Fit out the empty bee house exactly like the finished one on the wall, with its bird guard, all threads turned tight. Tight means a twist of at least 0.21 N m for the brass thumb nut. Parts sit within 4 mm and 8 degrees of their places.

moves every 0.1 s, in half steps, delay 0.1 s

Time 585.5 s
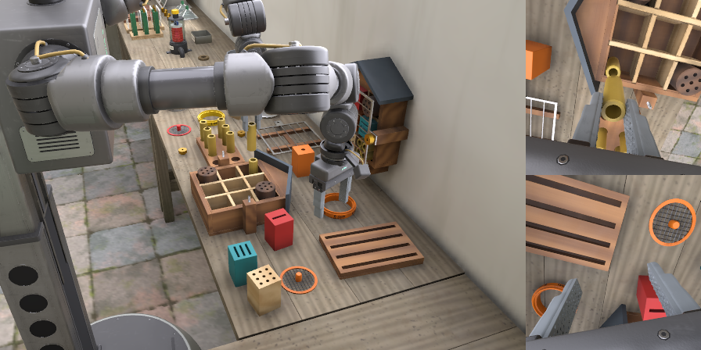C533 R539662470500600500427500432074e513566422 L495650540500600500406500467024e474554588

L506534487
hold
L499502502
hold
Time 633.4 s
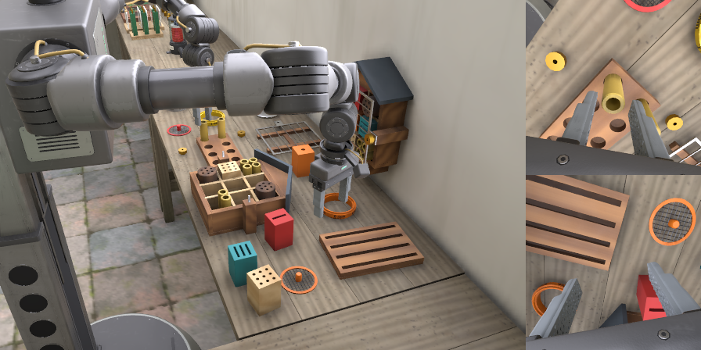C533 R539662470500600500427500432074e513567421 L452677605500600501565499576036e417576642

L498510499
hold
hold
hold
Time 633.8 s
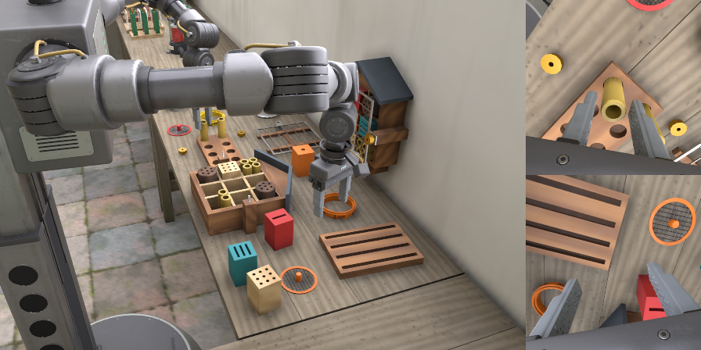C533 R539661470500600500427500432074e513567421 L452678605500600501565499576036e417577643

hold
L500498500500500500464
hold
hold
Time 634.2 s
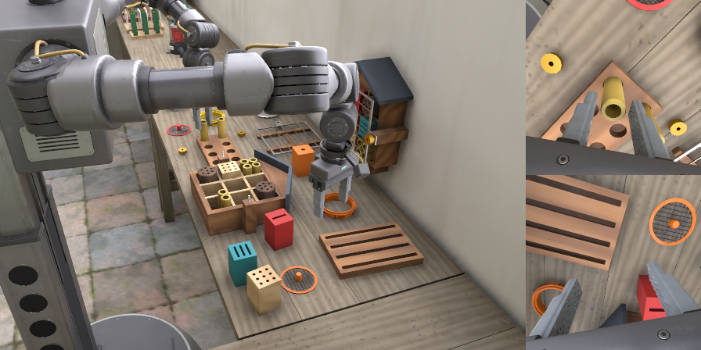C533 R539661470500600500427500432074e513567421 L452678605500600501565499576028e417577643

hold
hold
hold
L500490500
L500470500
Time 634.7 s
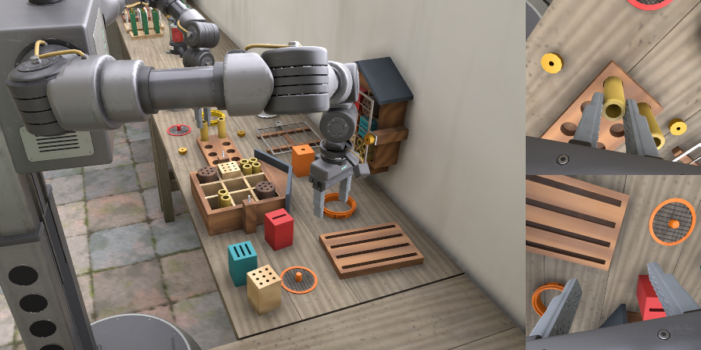C533 R539661470500600500427500432074e513567421 L452678605500600501565499576023e417577643

L498442499
L498416499
L500400494500498500500
L503396482499494502500e499442498
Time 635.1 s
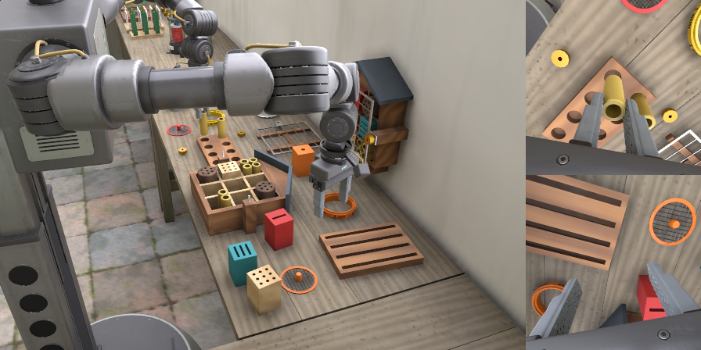C533 R539661470500600500427500432074e513567421 L452664605501600501565499576023e412569644

L507416456499488502500e532434485
L512452424499480502500e572444468
L517478401499472502500e601460455
L518492393499470502500e613474444
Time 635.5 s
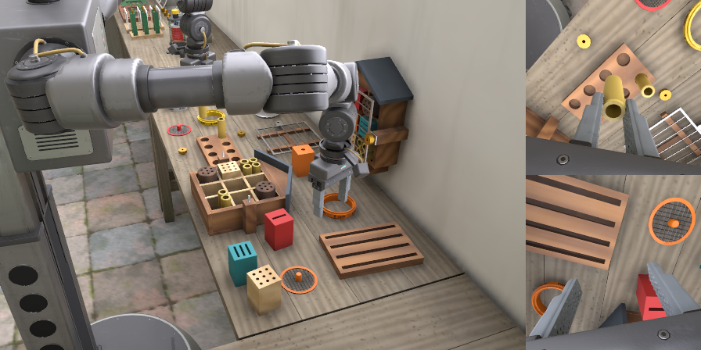C533 R539661470500600500427500432074e513567421 L454649593501600501555499583023e426558638

L518498391500468500500e619482431
L516502392498468499500e614484419
L516500392498468499500
L516500392498468499500
